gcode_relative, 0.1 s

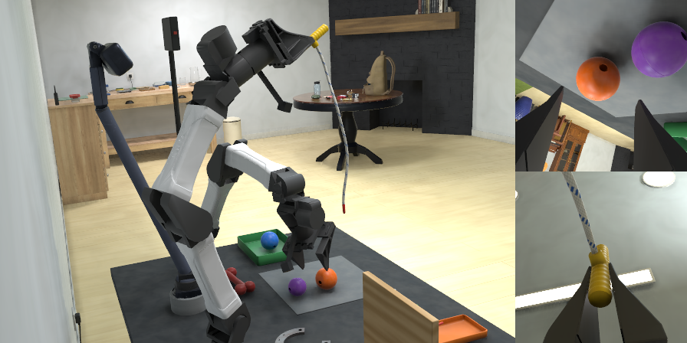R 297 -211 673, 83 22 51, -23 97 -4, 17. L 337 -36 81, 50 26 -83, -65 74 -16, 75. Camera -27 -1391 704, 16 96 -24, 98 -18 -6

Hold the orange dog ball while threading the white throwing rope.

T1 G91 G1 X0.0 Y0.0 Z0.0 A0.0 B0.0 C0.0 S6.7
T2 G91 G1 X1.0 Y0.1 Z-1.2 A-0.2 B-0.1 C-0.1 S74.9
